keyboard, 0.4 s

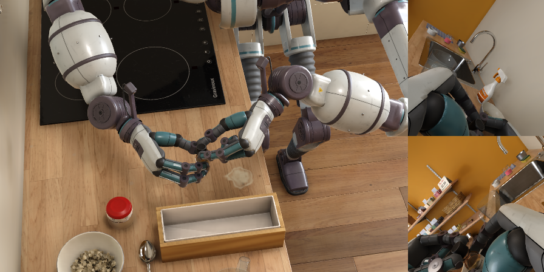R -29 1263 934, 97 22 -3, -3 -1 -100, 24, tips 20 36 153, 30 79 155, 7 81 155. L -17 1222 938, -93 36 -12, -13 0 99, 5, tips 19 -41 152, 23 -77 155, 9 -56 79. Camera 1418, -1 78 62, 100 2 0

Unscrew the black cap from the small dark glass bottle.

R> x15 thumb 1 0 0 L> a1 w1 q4 x5 thumb 1 0 0 index 0 1 -1
